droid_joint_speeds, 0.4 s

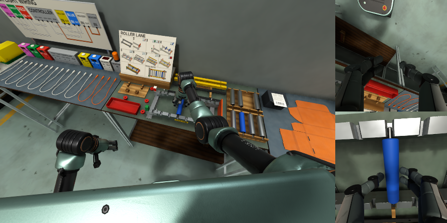R joints 43 -10 47 -7 -91 -64, 617 -137 55, -2 1 -100, 33 94 0, 33, tips 0 -24 145, 12 26 147, -12 26 147. L joints -19 19 140 17 -107 -66, 331 270 129, 21 0 -98, -15 99 -3, 36, tips 0 27 145, 12 -26 146, -12 -26 147. Torso joints 891. Base. Camera 124 -5 731, 55 -5 -83, -8 -100 0

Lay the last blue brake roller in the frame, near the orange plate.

[-0.20, 0.17, 0.81, 0.10, -0.59, -0.18, 0.71, 0.000, -0.006, 0.003, 0.000, 0.000, 0.000, 0.000, 0.000, 0.000, 0.00, -0.02, 0.00, -0.01, -0.01, -0.01, 0.71, 0.000, 0.000, 0.000, 0.000, 0.000, 0.000, 0.000, 0.000, 0.000, 0.000, 0.000, 0.000, 0.000]
